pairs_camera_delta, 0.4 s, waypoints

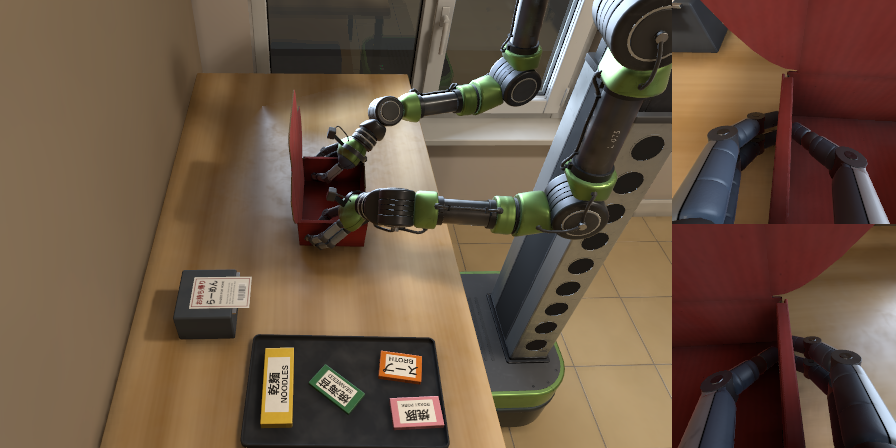R -52 -135 1381, -77 38 51, 2 -78 62, 4, tips 0 -12 143, 12 10 145, -12 9 144. L -50 28 1222, -77 48 43, 0 -67 74, 5, tips 0 13 144, 12 -10 146, -12 -9 145. Base. Camera 928, 3 -70 -72

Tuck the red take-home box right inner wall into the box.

R: position x=+0 y=+13 z=+12 rotation rx=+0.0 ry=-2.8 rz=+1.3 grip=-4 thumb thumb_x=+0 thumb_y=+7 thumb_z=-2 index index_x=+0 index_y=-6 index_z=-2 middle middle_x=+0 middle_y=-4 middle_z=-1 | L: position x=+2 y=+4 z=+6 rotation rx=+0.0 ry=-1.2 rz=+1.8 grip=-5 thumb thumb_x=+0 thumb_y=-6 thumb_z=-2 index index_x=+0 index_y=+5 index_z=-2 middle middle_x=+0 middle_y=+6 middle_z=-2 | base forward=+0 left=+0 turn_left=+0.0
